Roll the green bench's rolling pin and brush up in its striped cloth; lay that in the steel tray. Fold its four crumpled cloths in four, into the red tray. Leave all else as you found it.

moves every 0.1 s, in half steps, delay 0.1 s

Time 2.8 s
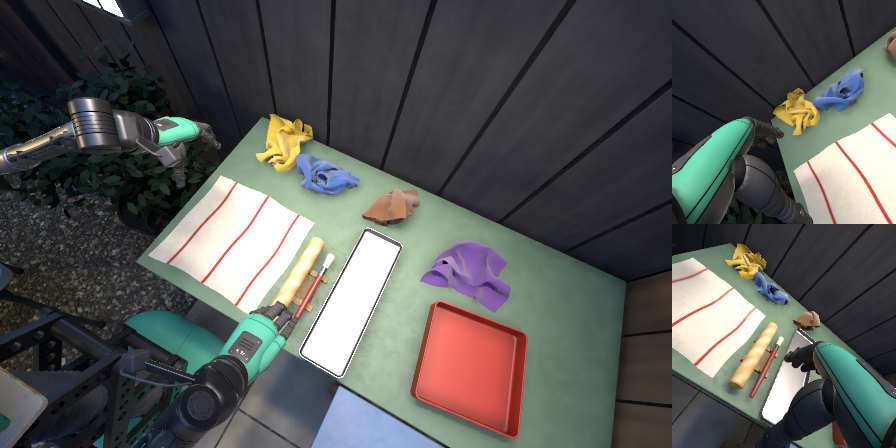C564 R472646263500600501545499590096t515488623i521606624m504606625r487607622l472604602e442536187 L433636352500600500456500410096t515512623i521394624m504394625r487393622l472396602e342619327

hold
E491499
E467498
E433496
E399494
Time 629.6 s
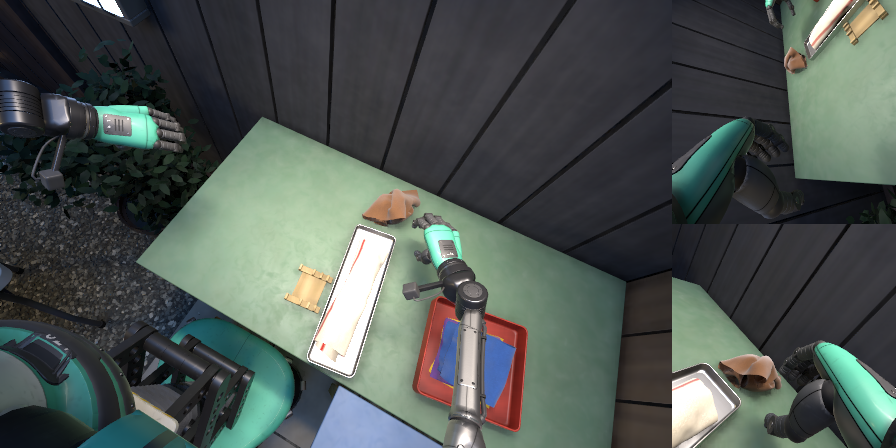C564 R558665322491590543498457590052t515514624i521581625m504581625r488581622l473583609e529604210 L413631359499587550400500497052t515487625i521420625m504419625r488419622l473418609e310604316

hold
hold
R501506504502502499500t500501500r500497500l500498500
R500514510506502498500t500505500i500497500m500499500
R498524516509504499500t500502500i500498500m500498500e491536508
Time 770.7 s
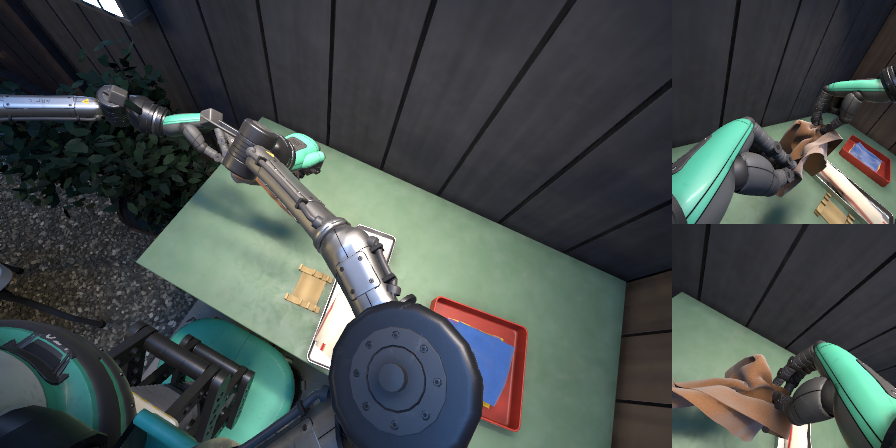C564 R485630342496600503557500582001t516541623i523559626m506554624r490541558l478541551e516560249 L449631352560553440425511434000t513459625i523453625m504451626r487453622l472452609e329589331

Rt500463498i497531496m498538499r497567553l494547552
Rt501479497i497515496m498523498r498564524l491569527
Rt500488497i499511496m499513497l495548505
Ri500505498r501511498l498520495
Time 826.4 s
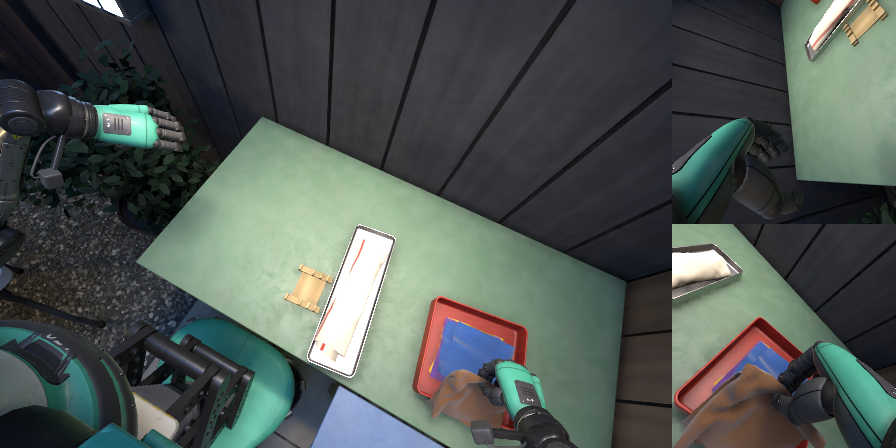C564 R585668246500600499525501597000t515538624i520554626m504552626r487548622l472549609e520588175 L413631359499587550400500499052t515487624i521420625m504420625r487420622l472418609e337644306

hold
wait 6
R502502506
R505506511
R507510517501502502500
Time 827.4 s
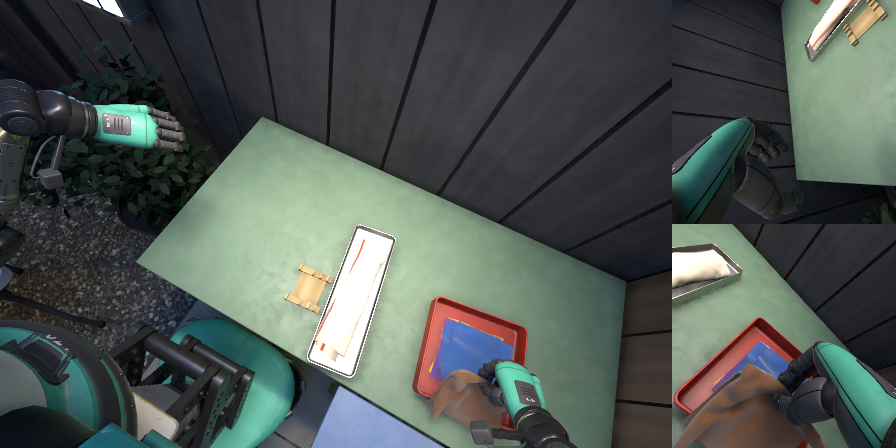C564 R585668246500600499525501597000t515538624i520554626m504552626r487548622l472549609e520588175 L413631359499587550400500499052t515487624i521420625m504420625r487420622l472418609e337644306

R509514523
R510518529
R514520534
R515520536502502499500
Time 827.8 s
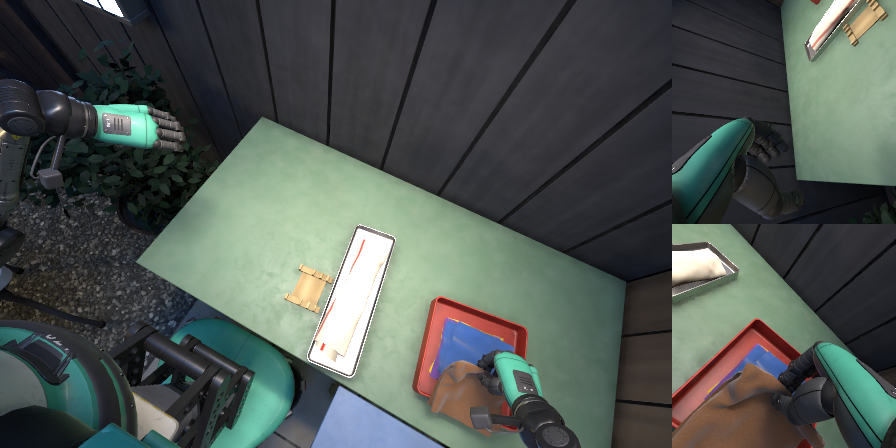C564 R587671251499600500526500596000t515538624i520554626m504552626r487548622l472549609e523589180 L413631359499587550400500499052t515487624i521420625m504420625r487420622l472418609e336644306

R513520537
R512522535
R514522534500502500500
R514522534
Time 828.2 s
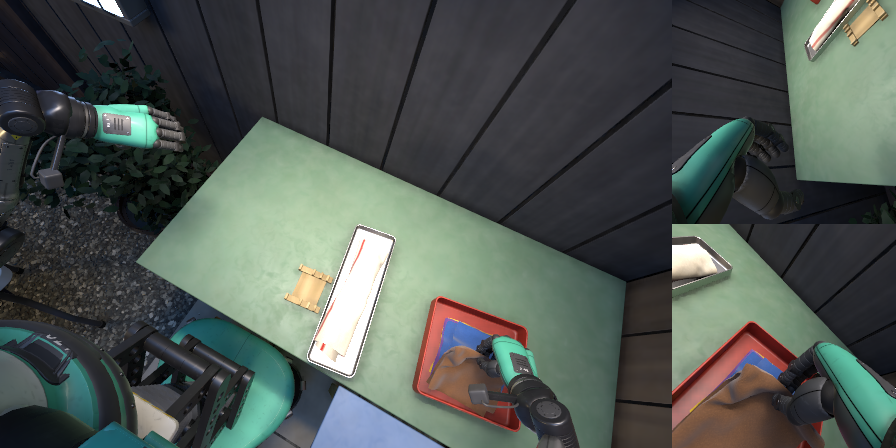C564 R589676258499600501527500596000t515538624i520554626m504552626r487548622l472549609e526591188 L413631359499587550400500499052t515487624i521420625m504420625r487420622l472418609e337644306

R512520535
R511520531499502498500
R511516527
R507512522
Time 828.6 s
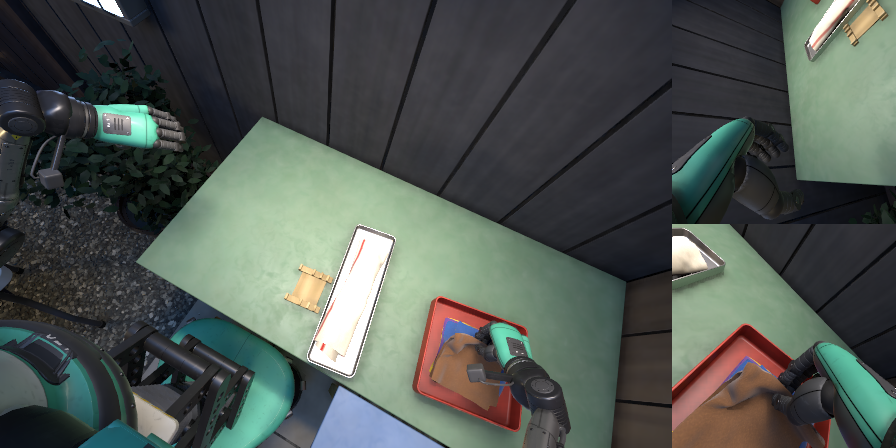C564 R592680265499600500528500596000t515538624i520554626m504552626r487548622l472549609e529594196 L413631359499587550400500499052t515487624i521420625m504420625r487420622l472418609e337644306

R506508515
hold
hold
hold
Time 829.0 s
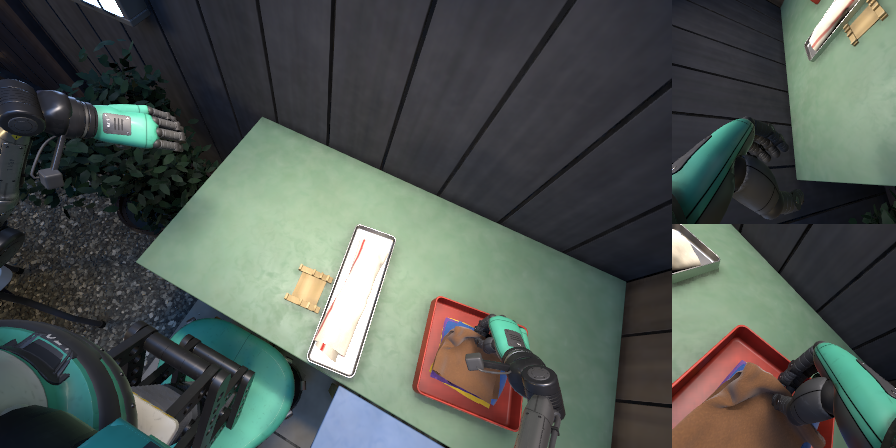C564 R593682269500600500529500596000t515538624i520554626m504552626r487548622l472549609e530596200 L413631359499587550400500499052t515487624i521420625m504420625r487420622l472418609e337644306

R500500500
hold
hold
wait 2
R502498503500502500500t502516493i500489496m500496497r500501500l500502500
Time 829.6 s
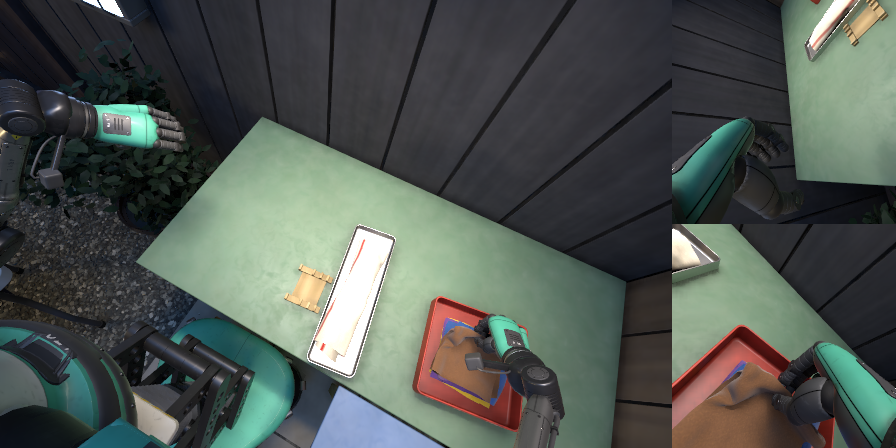C564 R594683269500600500529500596000t515538624i520554626m504552626r487548622l472549609e530596200 L413631359499587550400500499052t515487624i521420625m504420625r487420622l472418609e337644306

R503498508t501504498i500500499m500505499r499510501l498509501
R504498509t500490500i500514501m500517501r500515500l499520501
R503498508500502500500t499485501i500516500m500514500r500516499l500521500
R503498508t499484501i500515499m500513500r501509499
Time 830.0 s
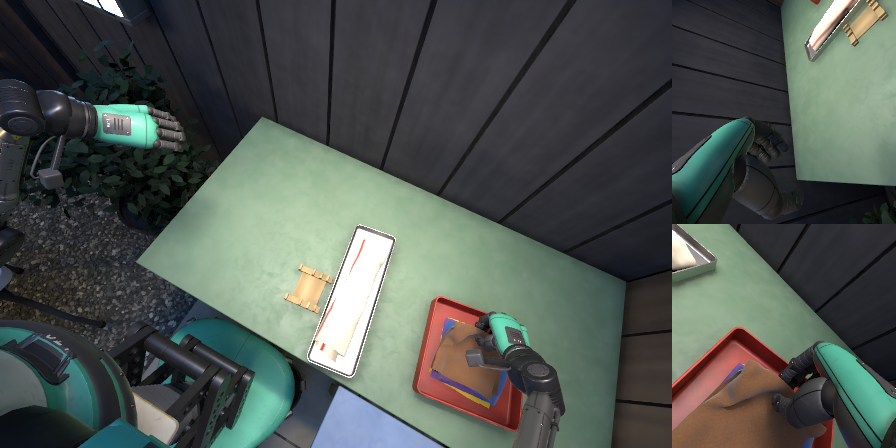C564 R594682270500600500530500596012t516534624i521561626m504562626r487560623l471563610e530596202 L413631359499587550400500499052t515487624i521420625m504420625r487420622l472418609e337644306

R501498509502502499500t500491500i500507499r500509499l501507499
R502498506t500497500r500506500
Rl501501500
R500500500
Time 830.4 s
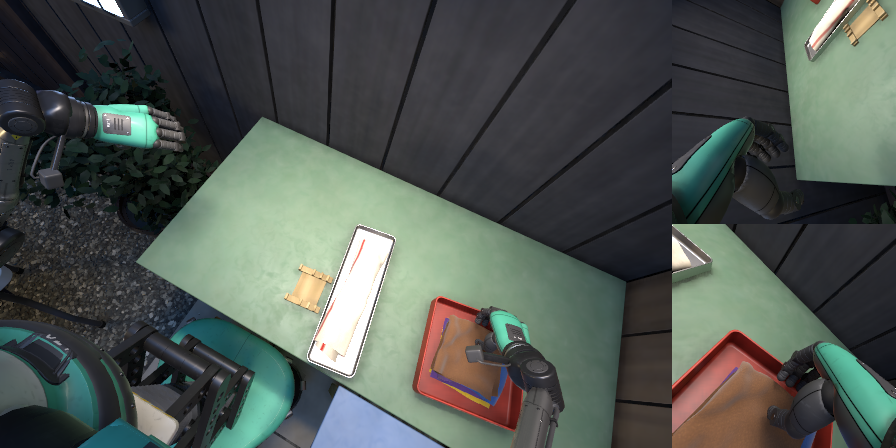C564 R595682271500600501531499595034t515522624i521571625m504571625r487571622l472574609e530596202 L413631359499587550400500499052t515487624i521420625m504420625r487420622l472418609e337644306

hold
hold
R502498506
R505498514
R507494522498502501500
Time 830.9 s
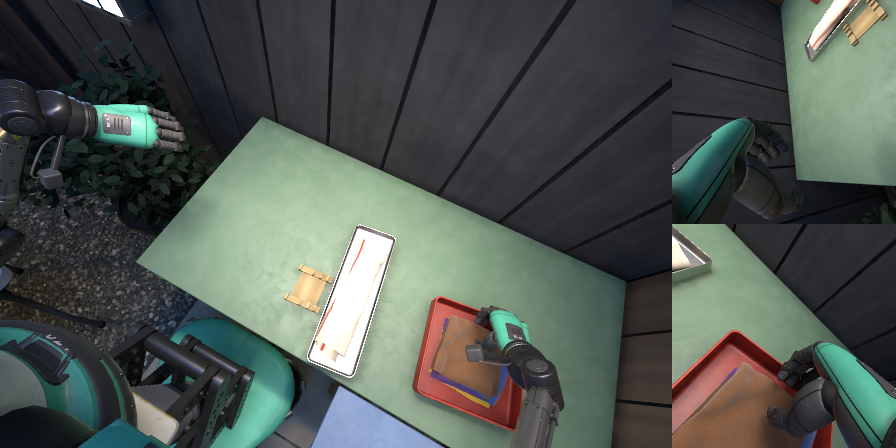C564 R595682272500600501531499595034t515522624i521571625m504571625r487572622l473574609e530597203 L413631359499587550400500499052t515487624i521420625m504420625r487420622l472418609e337644306

R509490523
R507480522500502500500e502490518
R505474514499502498500
R502464511499504498500
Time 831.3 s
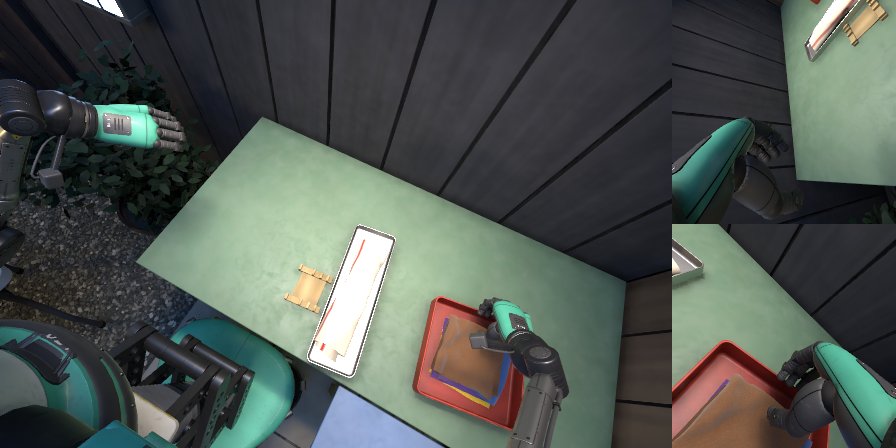C564 R597679276500600500532500595034t515522624i521571625m504571625r487572622l473574609e531597207 L414631359499587550400500499052t515487624i521420625m504420625r487420622l472418609e337644306

R499462506
R497460502500502500500
R493462497
R488464493
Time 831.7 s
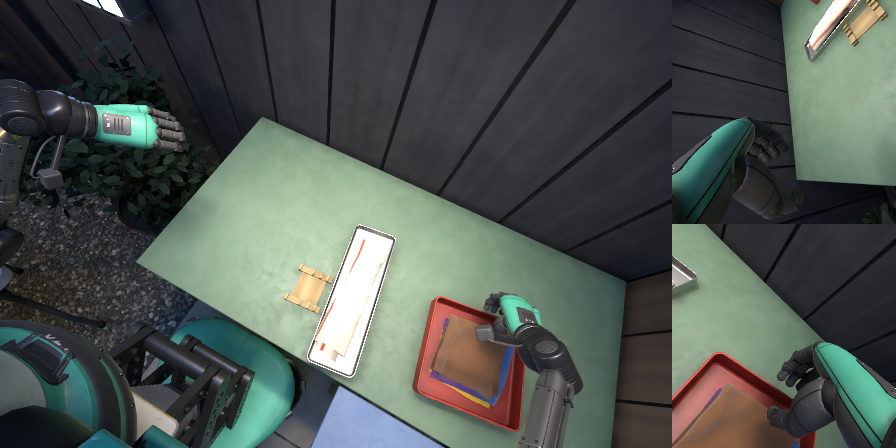C564 R596672277500600500534500594034t515522624i521571625m504571625r487572622l473574609e531593205 L413631359499587550400500499052t515487624i521420625m504420625r487420622l472418609e336643305

R485466488
R482470488
R484474487
R488480489
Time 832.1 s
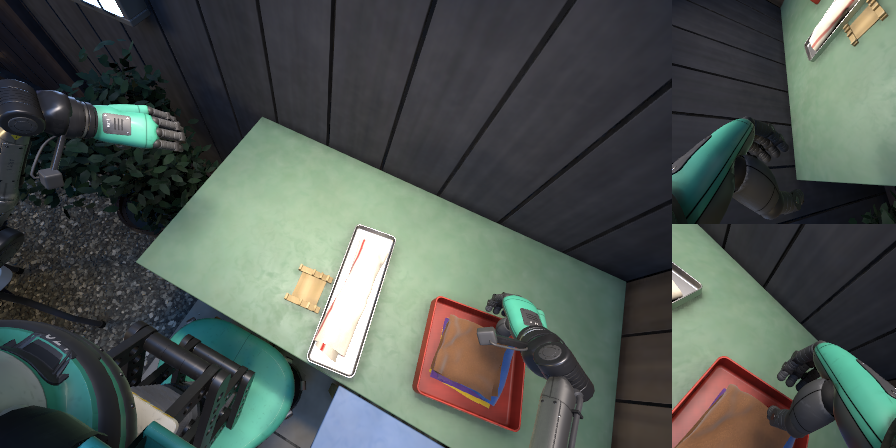C564 R593665275500600500534500594034t515522624i521571625m504571625r487572622l473574609e530591198 L413631359499587550400500499052t515487624i521420625m504420625r487420622l472418609e336643305

R490486490
R494492495
hold
hold
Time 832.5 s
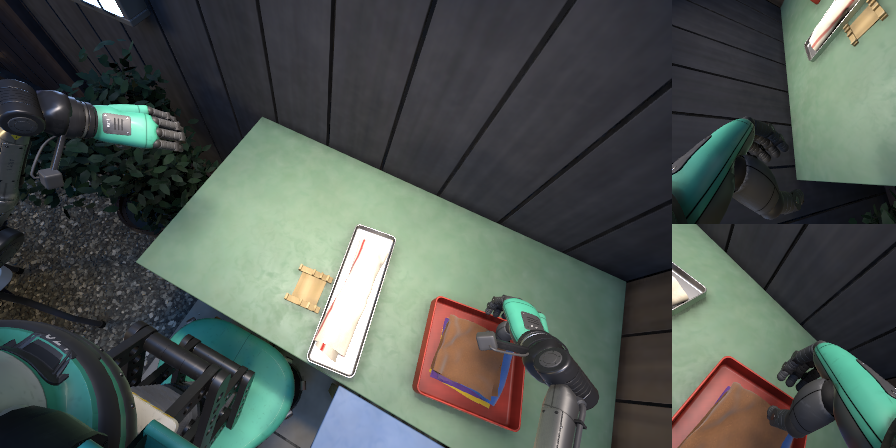C564 R591663274500600500534500594034t515522624i521571625m504571625r487572622l473574609e529590194 L413631359499587550400500499052t515487624i521420625m504420625r487420622l472418609e336643305

hold
R490490500t500495500i500505500m500505500r500506500l500505500 L499498498t500505500i500495500m500495500r500494500l500494500
R482480498t500489500i500511500m500511500r500511500l500511500 L499498498500498500500t500511500i500489500m500489500r500489500l501492500
R469468494500498500500t500484500i500515500m500516500r500515500l500515499 L498498497t500515500i500485500m500484500r500485500l501489498
R457462493500496500500t500482500i500517500m500517500r500515500l500513498 L497496495t500517500i500483500m501483500r500483499l500488495
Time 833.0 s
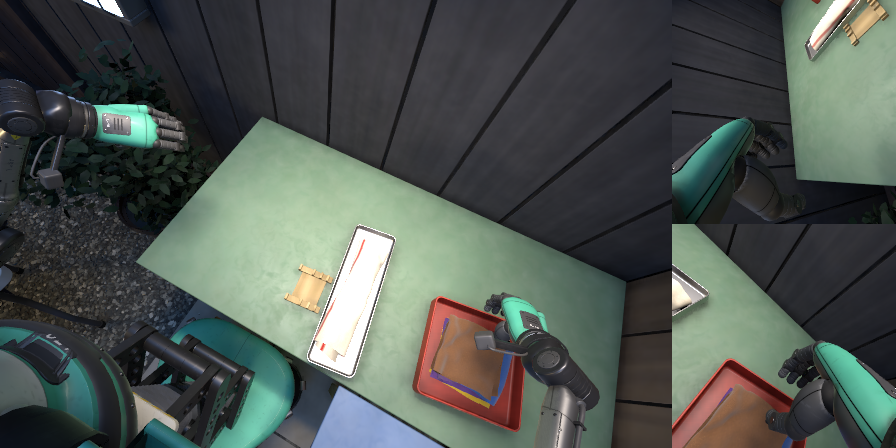C564 R589660274500600500534500594049t515515624i521579625m504579626r487580622l472582610e528590192 L413631359499587550400500498067t515494624i521412625m503412625r487411622l473410609e336643305

R446454491501496502500t500482500i500515500m500517500r500517500l500512497 L497496495t500516499m501484500r500485499l500491496
R438450491501496502500t500485500i500514500m500517500r500514500l500512495 L497496495m500490500l499491495
R436448491500496500500t500487498i500510499m500513499r500513499l500510495 L496496493i500496499
R433452490498496501500i500506499l500507496 L496496493l499496498
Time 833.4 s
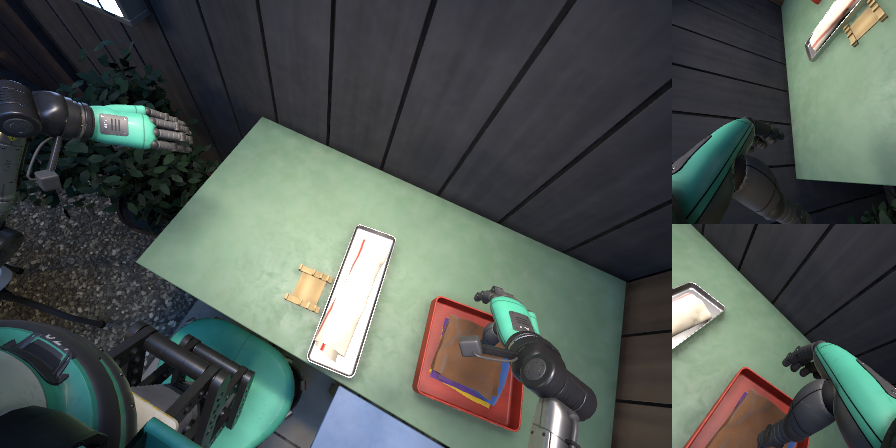C564 R577650272500600500531500595093t515493624i521600626m504601626r487600622l473598606e524589182 L413631358499587550400500498096t515511623i521397625m504394626r487394621l472398603e336644305

R431456491i500505499m500503500r500505500e475508459 L496496493r500499500
R429458492499498503500e477510462 L497496495
R428460493e478508464 L498496494500498500500
R426462495e478504467 L498494494
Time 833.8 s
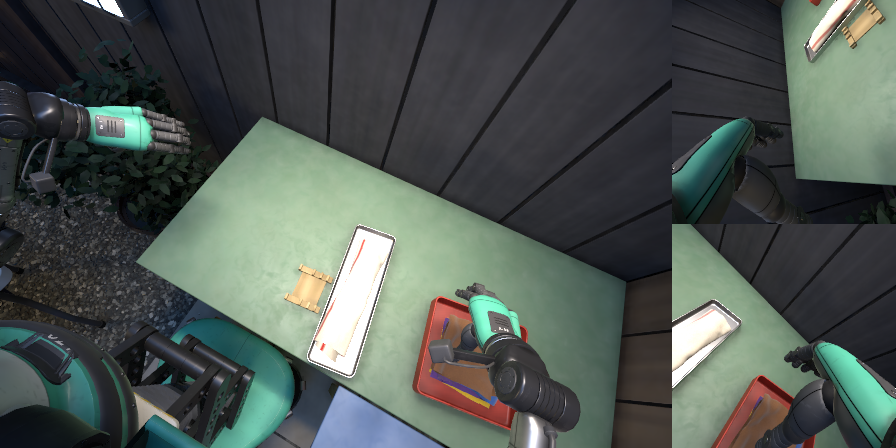C564 R563641270500600500529500596096t515488623i521606624m504606625r487607622l473602604e519591173 L412630356499587550400500498096t515512623i521394624m504394626r487393621l472395602e336644305

R423464494e478504471 L497496492
R423468494e479508473 L496496493
R429472495 L497496495
R439478496 L498498497
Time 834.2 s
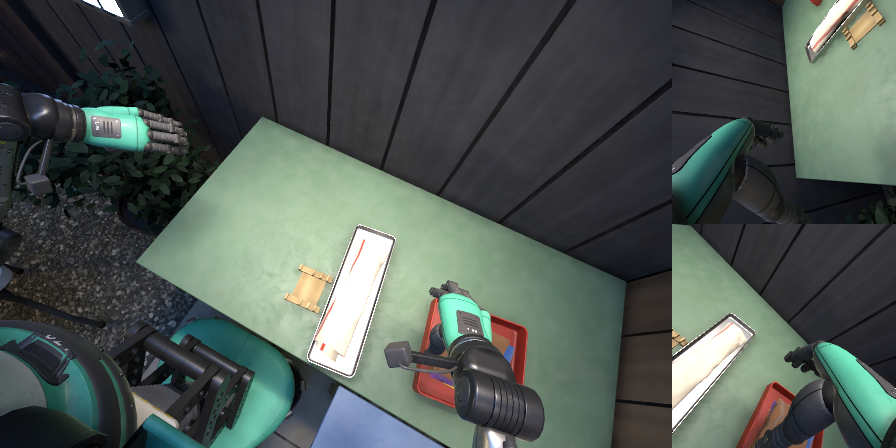C564 R547634269500600500529500596096t515488623i521606624m504606626r487607622l473602604e514592167 L411629355498587550400500497096t515512623i521394624m504394626r487393621l472395602e335644305

R454484497 L499498498
R467490498 L499498498
R483494500500500500500
hold
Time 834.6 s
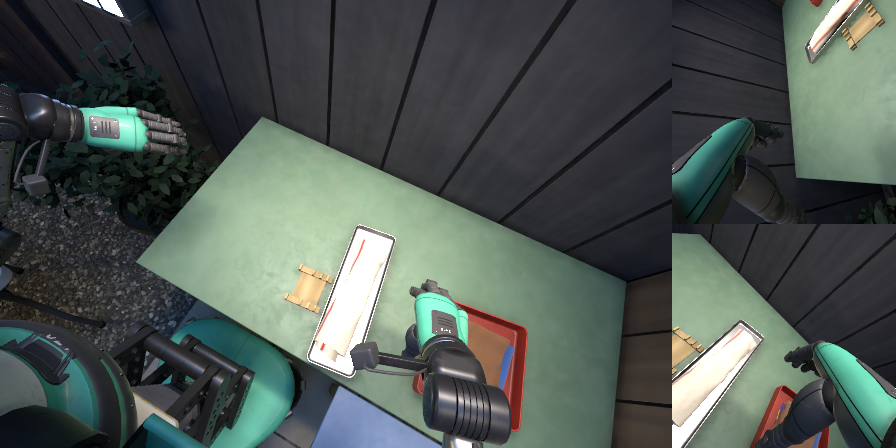C564 R539631269500600500529500596096t515488623i521606624m504606626r487607622l473602603e511592164 L411629355498587550400500497096t515512623i521394624m504394626r487393621l472395602e335644305

hold
R500500500
hold
hold
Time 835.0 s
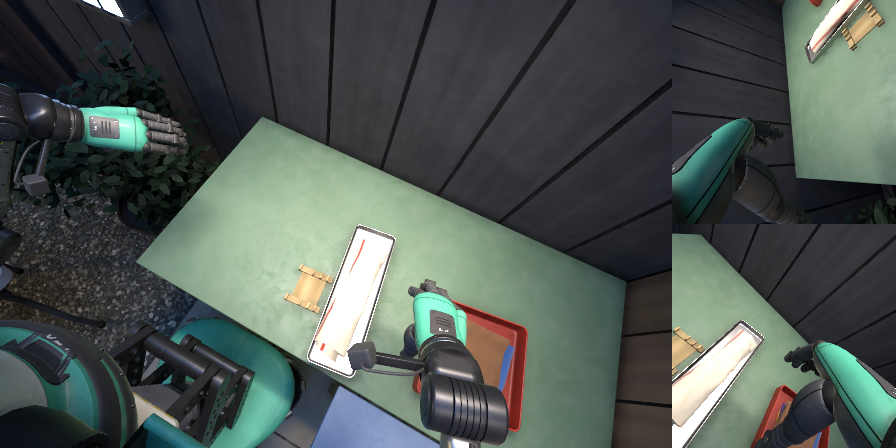C564 R538631269500600500529500596096t515488623i521606624m504606626r487607622l473602603e511592164 L411629354498587550400500497096t515512623i521394624m504394626r487393621l472395602e335644305

hold
hold
hold
hold
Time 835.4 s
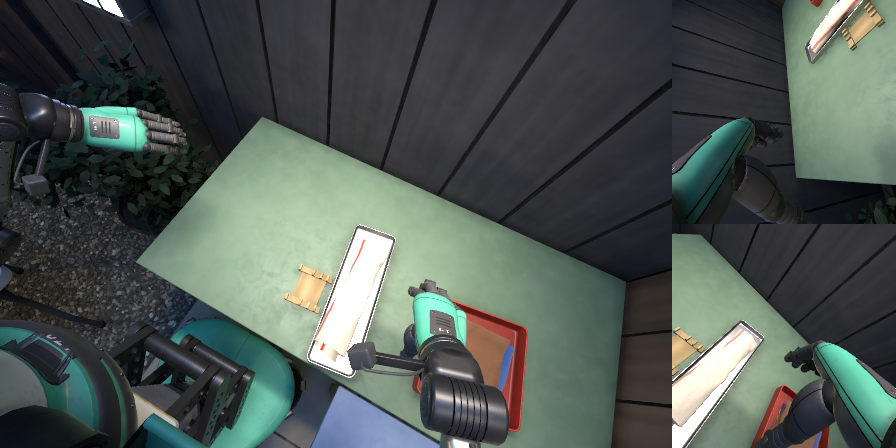C564 R538631268500600500529500596096t515488623i521606624m504606626r487607622l473602603e511592164 L411629354498587550400500497096t515512623i521394624m504394626r487393621l472395602e335644305

hold
hold
hold
hold
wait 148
done
